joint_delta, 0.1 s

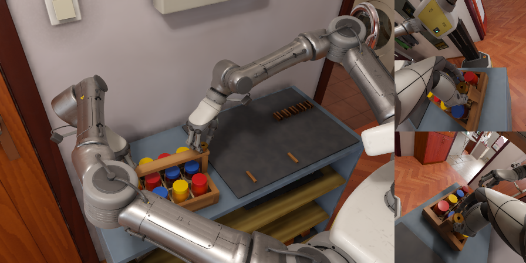R joints 104 47 -91 105 123 -41 -25, 589 25 175, 0 0 -100, -2 100 0, 22, tips 15 31 134, 27 69 135, 6 69 135, -11 47 60. L joints 90 50 -78 59 132 -112 -117, 665 293 175, -1 0 -100, 87 49 -1, 38, tips 14 -23 134, 25 -77 135, 7 -78 135, -11 -43 71. Torso joints 630. Base. Camera 18 555 944, 55 -49 -68, -65 -76 2

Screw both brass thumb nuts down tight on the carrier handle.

R572507395560410614698485t502528490i497485495m500488495r500500500 L501500500499500499500500t500500500i500500500m500499500r500500500 T499 B500500500
